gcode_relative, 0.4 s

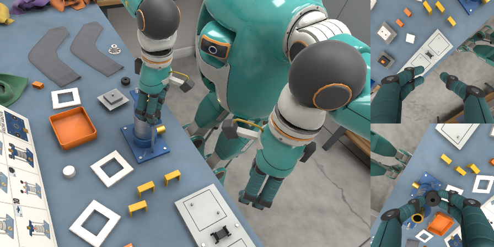R 384 153 177, 0 0 -100, 75 66 0, 22, tips 0 -21 144, 12 19 146, -12 18 146. L 315 424 243, 0 0 -100, -72 -70 0, 30, tips 0 24 145, 12 -24 147, -12 -24 147. Base. Camera 560 542 629, -38 -55 -75, -89 45 12

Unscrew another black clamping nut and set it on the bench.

T1 G91 G1 X1.0 Y-0.6 Z2.4 A0.3 B0.1 C46.7 S7.4
T1 M100 (thumb) 0.0 2.1 -0.6
T1 M100 (index) 0.0 -1.5 -1.0
T1 M100 (middle) 0.0 -1.7 -1.1
T2 G91 G1 X0.0 Y0.0 Z0.0 A0.0 B0.0 C0.0 S30.7
